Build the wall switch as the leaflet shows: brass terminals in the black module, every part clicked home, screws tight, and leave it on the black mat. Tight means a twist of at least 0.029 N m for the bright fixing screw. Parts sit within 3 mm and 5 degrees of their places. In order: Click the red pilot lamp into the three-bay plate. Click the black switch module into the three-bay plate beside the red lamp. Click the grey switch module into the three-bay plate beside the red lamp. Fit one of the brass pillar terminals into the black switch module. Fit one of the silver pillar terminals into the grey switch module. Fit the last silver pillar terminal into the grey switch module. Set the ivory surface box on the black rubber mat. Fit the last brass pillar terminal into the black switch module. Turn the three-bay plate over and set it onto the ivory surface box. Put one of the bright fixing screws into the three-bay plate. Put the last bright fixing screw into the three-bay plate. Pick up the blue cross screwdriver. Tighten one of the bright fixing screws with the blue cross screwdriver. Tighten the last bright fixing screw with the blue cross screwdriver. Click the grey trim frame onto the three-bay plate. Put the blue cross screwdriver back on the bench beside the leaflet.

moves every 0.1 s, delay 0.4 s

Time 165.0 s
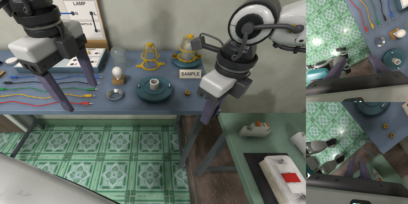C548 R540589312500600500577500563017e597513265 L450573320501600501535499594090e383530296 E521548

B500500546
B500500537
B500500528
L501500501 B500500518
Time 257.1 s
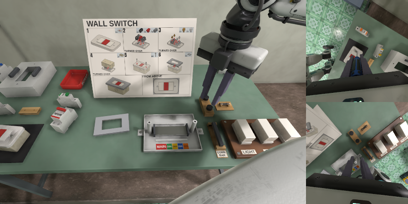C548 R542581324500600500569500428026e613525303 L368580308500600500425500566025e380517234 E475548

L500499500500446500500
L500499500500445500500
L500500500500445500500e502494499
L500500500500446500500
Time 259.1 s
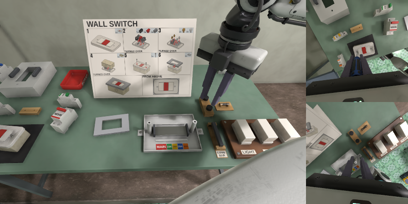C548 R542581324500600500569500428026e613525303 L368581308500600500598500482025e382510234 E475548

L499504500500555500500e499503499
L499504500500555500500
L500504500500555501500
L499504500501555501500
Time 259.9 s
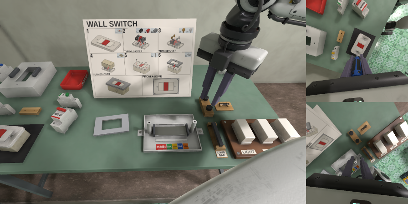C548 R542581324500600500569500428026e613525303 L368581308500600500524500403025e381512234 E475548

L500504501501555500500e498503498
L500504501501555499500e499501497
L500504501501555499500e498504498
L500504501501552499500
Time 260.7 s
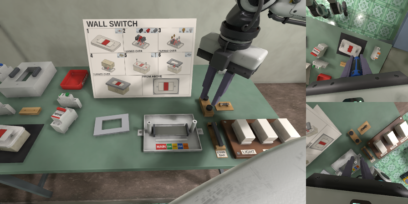C548 R542581324500600500569500428026e613525303 L368581308499600499404499472025e381515234 E475548

hold
L500499500
L499496498502501499500
L498496495506500498500
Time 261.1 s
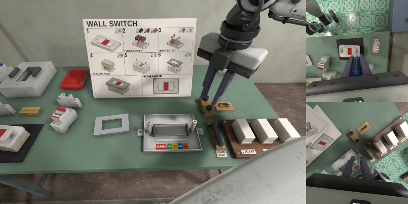C548 R542581324500600500569500428026e613525303 L368581308500600499400500491025e381516234 E475548

L497498492510500497500
L497500491512501496500
L497500492513501495500
L498501492513501495500
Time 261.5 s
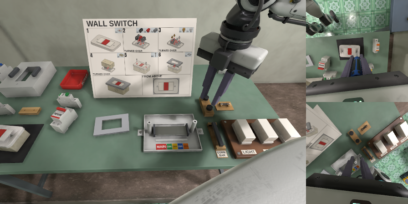C548 R542581324500600500569500428026e613524303 L367580307501600503400501491025e379516230 E475548

L498501492512501496500
L499501495507501497500
hold
L500500500
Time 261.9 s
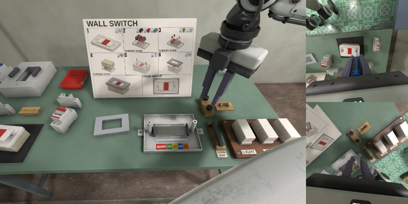C548 R542581324500600500569500428026e613525303 L366580303507597522401509493025e373520214 E475548

hold
hold
hold
hold
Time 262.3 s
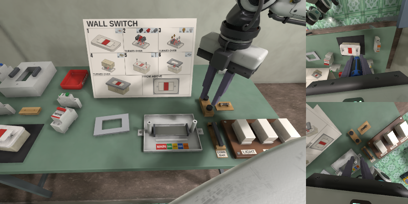C548 R542581324500600500569500428026e613525303 L366580302510595528401512495025e372522208 E475548

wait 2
L501502499500499500500
L501504498
L501505498
L500504499
hold
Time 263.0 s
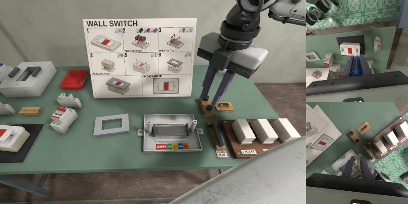C548 R542581324500600500569500428026e613525303 L366580302510595528401512495025e372522208 E475548

L498502500
hold
L498502500
hold
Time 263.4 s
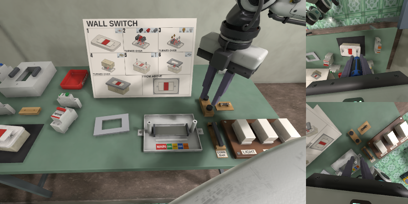C548 R542581324500600500569500428026e613525303 L366582301510595529401512494025e371522208 E475548

L498501500
L498501499
L498501500
L499501500
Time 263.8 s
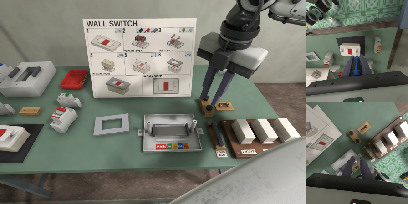C548 R542581324500600500569500428026e613525303 L366582301510595529401513494025e371523208 E475548

L500501501
hold
L500501501
L499501502500506501500
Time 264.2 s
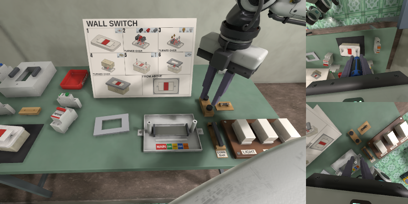C548 R542581324500600500569500428026e613525303 L365582301511595529401513494025e371523208 E475548

L498502503500513501500
L498502503500516500500
L498502504501516500500
L498502504501516501500
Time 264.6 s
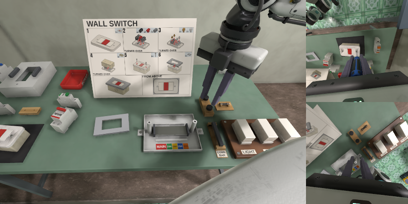C548 R542581324500600500569500428026e613525303 L365582301510595528401512495025e371523209 E475548

L498502504501516501500
L498501504500515500500
L498501504500515500500
L498501503501514500500
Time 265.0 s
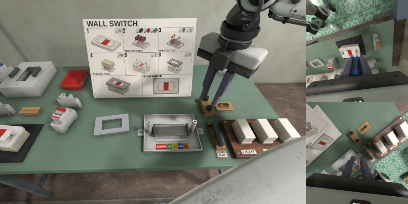C548 R542581324500600500569500428026e613525303 L364582302517595525402512518025e372523214 E475548

L499501503501514500500
L498501503501514501500e504496512
L499501503500514502500
L501500504497513505500
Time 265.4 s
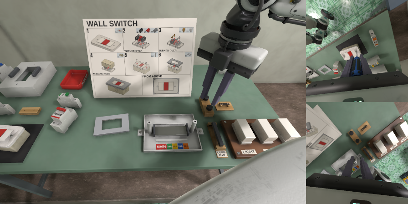C548 R542581324500600500569500428026e613525303 L363582303522596520409512540025e373524220 E475548

L504499506495513509500
L507500506494513512500
L508500505495513513500
L509501504495513513500
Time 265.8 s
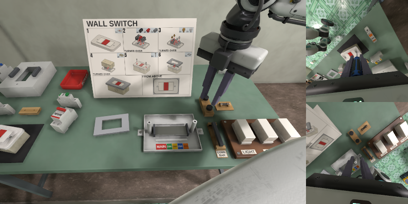C548 R542581324500600500569500428026e613525303 L363582305525596515419512558025e376522226 E475548

L509502503496512512500
L506502501497505507500
L502502500499498502500
hold
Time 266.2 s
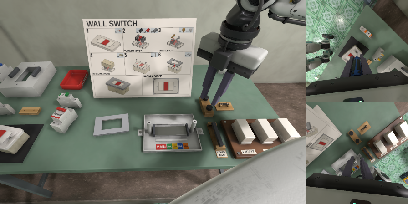C548 R542581324500600500569500428026e613525303 L366581307509600504430504572025e379518233 E475548

L500502499
hold
hold
hold
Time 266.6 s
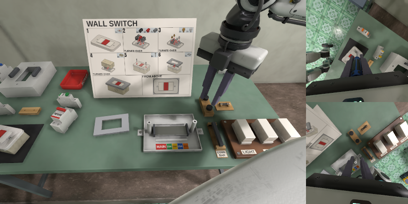C548 R542581324500600500569500428026e613525303 L368581308500600500434500575025e380517233 E475548

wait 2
R486496496496505505500 L500486500499496500500
R471491492491509511500 L502470499499490500500
R459487489487512516500 L510456500500481500500
R450484487485514520500 L521453499500474500500
R444481487485514524500 L539464498500472500500
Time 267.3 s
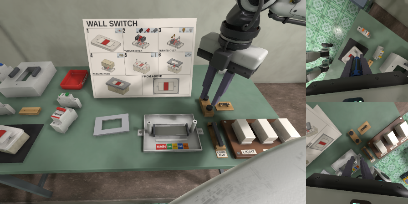C548 R540580324497600498567500426026e613524304 L368579307500600500432500574025e380516234 E475548

R441479486485512526500 L555479496500472500500
R440477486484509528500e501506500 L562486495500471500500e506483497
R440476486485506530500e500507501 L563488496500471499500e509482501
R442475487486503531500 L563488496500472498500e512482505
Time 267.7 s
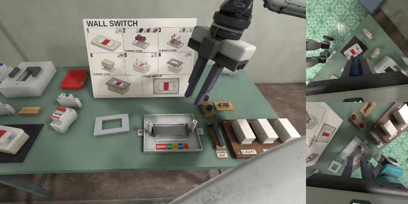C548 R519573318467592481551500414026e611524306 L378562307500600500411500546025e383508233 E475548

R443474487486501532500 L563488497500472499500
R448475489487501530500 L563488497500472499500
R454478490488501527500 L563488496500472499500
R463482492490501522500 L563488496500472499500
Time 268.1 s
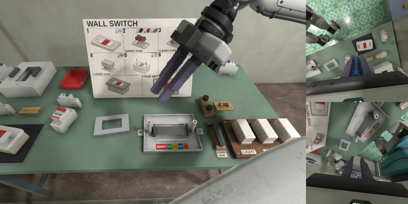C548 R493563312431564467543500410026e609528308 L405556305499600500400499505025e387501233 E475548

R473486495493501517500 L562488496500472499500e530477513
R486492497496500510500 L557489497500474499500e531478511
R494498498 L551490497500477499500
R490502495 L540492497500482499500
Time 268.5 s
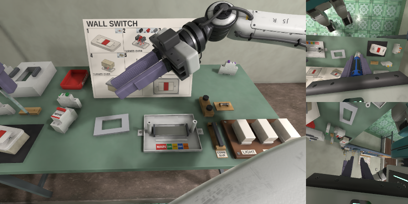C548 R473554308413526459542499409026e604535313 L432551304499600500407499463025e396492238 E475548

R483504491 L528494498500487499500
R480504490 L515497500500493499500
R482504491
R485503493 L500500500
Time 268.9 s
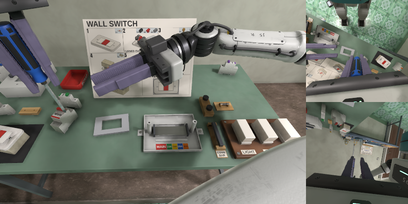C548 R468552307411517458542500409026e600539316 L453547303499600500423500436025e409484243 E475548

R489502495500500500474
R494501497
hold
hold
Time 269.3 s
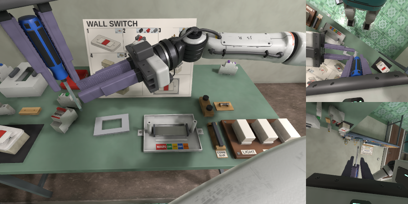C548 R460554302411517458543500410026e594539319 L458546302500600500429500430025e411483243 E475548

hold
hold
hold
hold
